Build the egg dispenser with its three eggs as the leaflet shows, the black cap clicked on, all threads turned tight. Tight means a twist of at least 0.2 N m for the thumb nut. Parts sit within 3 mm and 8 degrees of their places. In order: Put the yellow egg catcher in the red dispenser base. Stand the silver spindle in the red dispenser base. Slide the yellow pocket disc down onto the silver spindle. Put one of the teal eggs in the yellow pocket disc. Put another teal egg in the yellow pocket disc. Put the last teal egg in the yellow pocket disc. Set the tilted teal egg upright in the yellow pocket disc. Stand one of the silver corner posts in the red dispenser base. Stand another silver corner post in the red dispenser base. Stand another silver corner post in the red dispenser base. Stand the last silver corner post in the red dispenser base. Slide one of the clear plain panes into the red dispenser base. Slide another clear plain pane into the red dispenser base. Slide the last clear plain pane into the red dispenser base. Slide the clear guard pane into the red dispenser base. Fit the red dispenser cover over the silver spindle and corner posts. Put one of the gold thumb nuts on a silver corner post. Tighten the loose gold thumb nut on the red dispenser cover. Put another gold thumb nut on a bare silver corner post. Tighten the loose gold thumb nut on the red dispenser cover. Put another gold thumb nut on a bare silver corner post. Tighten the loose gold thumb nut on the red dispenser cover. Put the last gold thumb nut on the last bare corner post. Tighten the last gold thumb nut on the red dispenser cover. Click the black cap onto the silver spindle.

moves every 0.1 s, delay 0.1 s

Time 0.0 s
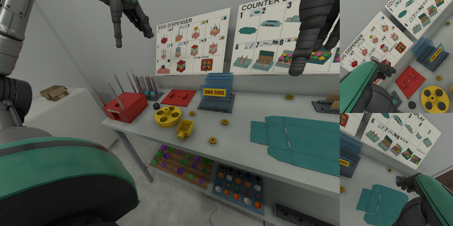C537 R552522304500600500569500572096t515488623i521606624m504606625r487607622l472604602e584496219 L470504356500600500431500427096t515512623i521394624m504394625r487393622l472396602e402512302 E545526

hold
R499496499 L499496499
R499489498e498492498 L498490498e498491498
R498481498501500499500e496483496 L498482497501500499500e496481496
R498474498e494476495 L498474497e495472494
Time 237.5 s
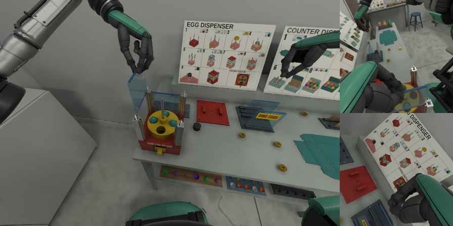C548 R597552342500600499463501593000t515543624i524551626m507551625r490541560l478541555e628530243 L476541327500590456400501502000t515461624i523449625m506447624r490457556l478458551e417533286 E494541

hold
hold
L501502499
L501505500
L501506500
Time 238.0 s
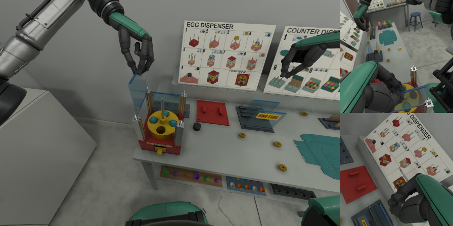C548 R597552342500600499463501593000t515543624i524551626m507551625r490541560l478541555e628530243 L477542328500590456400501502000t515461624i523449625m506447624r490457556l478458551e416534286 E494541

L500505500t504482493
L500503500
hold
hold
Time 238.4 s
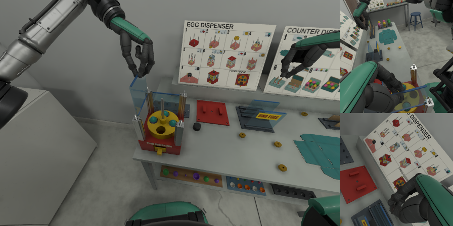C548 R597552342500600499463501593000t515543624i524551626m507551625r490541560l478541555e628530243 L477544328501590456400502502000t515461624i523449625m506447624r490457556l478458551e416535286 E494541

L500509499
L500518499e495507497
L499524500e494510497
L499526500501500500500e494511496
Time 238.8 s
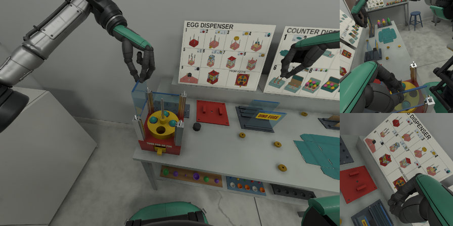C548 R597552342500600499463501593000t515543624i524551626m507551625r490541560l478541555e628530243 L477548328500590456400501502000t515461624i523449625m506447624r490457556l478458551e415537285 E494541

L499528500503500500500
L499524499505500499500
L499523498508500498500
L500522498510500498500
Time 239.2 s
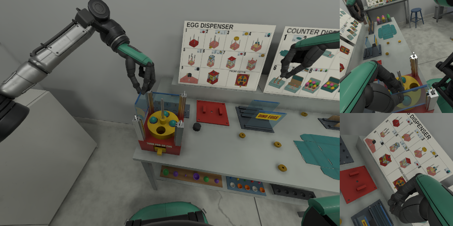C548 R597552342500600499462501593000t515543624i524551626m507551625r490541560l478541555e628530243 L476561328501592461400502502000t515461624i523449625m506447624r490457556l478458551e412542283 E494541

L500521498511500498500
L500520498510500498500
L500517498506500499500
L500514499503500500500t502486495i498509496m499505497
